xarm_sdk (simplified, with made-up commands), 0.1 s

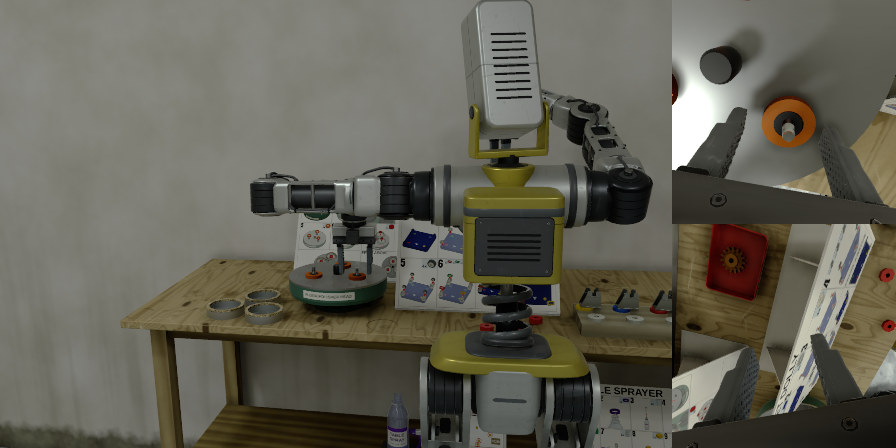R 531 -19 363, 1 0 -100, -90 -44 -1, 45. L 359 358 113, 0 0 -100, 1 -100 0, 62. Base. Camera -1278 110 594, 96 17 -21, 17 -98 -3
right.set_servo_cartesian([530.5, -18.8, 363.4, -179.6, -0.2, -63.9])
right.set_gripper_position(349)
left.set_servo_cartesian([359.4, 357.9, 112.8, 180.0, 0.0, 0.5])
left.set_gripper_position(479)
base.move(0.0, 0.0, 0.0)

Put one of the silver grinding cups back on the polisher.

right.set_servo_cartesian([530.4, -18.8, 363.4, -179.6, -0.2, -63.9])
left.set_servo_cartesian([351.8, 378.9, 137.8, 180.0, 0.0, 3.5])
left.set_gripper_position(788)
